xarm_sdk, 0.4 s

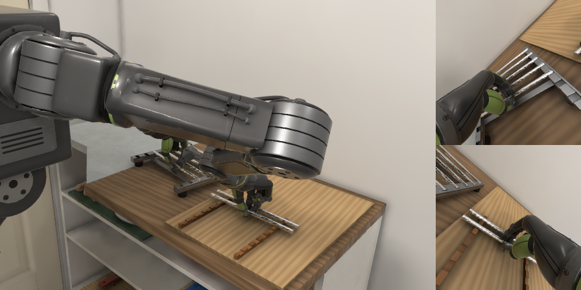R 468 -254 29, 18 0 -98, 98 -1 18, 7, tips 15 35 125, 24 57 126, 6 57 125, -10 40 66, -22 39 60. L 516 40 36, 9 -2 -100, -98 19 -9, 5, tips 15 -38 123, 23 -57 125, 6 -57 124, -10 -40 64, -21 -39 57. Base. Camera -238 -731 524, 72 59 -37, 65 -76 4
right.set_servo_cartesian([468.1, -253.7, 28.8, 169.8, 0.1, 89.5])
right.set_gripper_position(64)
right.move_thumb(14.7, 34.7, 125.1)
right.move_index(23.7, 56.8, 125.8)
right.move_middle(6.3, 57.0, 125.5)
right.move_ring(-9.9, 40.5, 65.9)
right.move_little(-21.6, 39.0, 59.7)
left.set_servo_cartesian([515.5, 39.7, 35.6, -174.9, -0.4, -100.8])
left.set_gripper_position(42)
left.move_thumb(15.3, -37.6, 122.9)
left.move_index(23.3, -57.2, 124.6)
left.move_middle(6.3, -57.3, 123.7)
left.move_ring(-9.9, -40.1, 63.8)
left.move_little(-21.5, -39.5, 56.8)
base.move(0.0, 0.0, 0.0)

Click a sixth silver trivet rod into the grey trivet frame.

right.set_servo_cartesian([467.5, -254.4, 28.6, 170.0, 0.1, 89.5])
right.set_gripper_position(0)
right.move_thumb(17.0, 51.0, 118.0)
right.move_index(22.5, 48.3, 122.1)
right.move_middle(5.5, 49.5, 121.7)
right.move_ring(-9.9, 40.4, 61.2)
right.move_little(-20.4, 38.9, 56.2)
left.set_servo_cartesian([516.1, 40.2, 35.6, -175.0, -0.4, -100.7])
left.set_gripper_position(0)
left.move_thumb(17.2, -54.0, 117.0)
left.move_index(21.5, -48.1, 121.0)
left.move_middle(5.7, -51.3, 121.8)
left.move_ring(-9.9, -40.1, 59.3)
left.move_little(-20.9, -39.8, 53.8)
